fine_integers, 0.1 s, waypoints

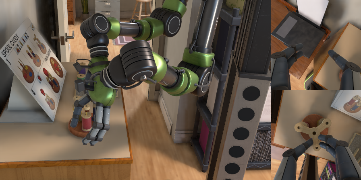R 437 311 1097, 16 7 -98, 66 -75 5, 13, tips 0 -15 145, 12 15 146, -12 16 146. L 387 583 1158, 35 35 -87, 71 -71 0, 67, tips 0 43 145, 12 -42 146, -12 -42 146. Base. Camera 173 1203 1629, 12 -87 -47, -99 -16 5
43704,31141,109679,-29158,-11080,-2801,1295,0,-1476,14494,1152,1465,14642,-1151,1593,14600,38712,58278,115768,-26418,-10936,-7079,6736,0,4287,14535,1151,-4158,14649,-1151,-4158,14649,0,0,0

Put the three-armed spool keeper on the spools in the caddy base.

43722,31176,108486,-29145,-10998,-2890,43,0,-656,14140,1151,723,14378,-1152,737,14273,38708,58285,115759,-26419,-10869,-7036,6754,0,4314,14536,1151,-4141,14626,-1151,-4141,14626,21,-12,0
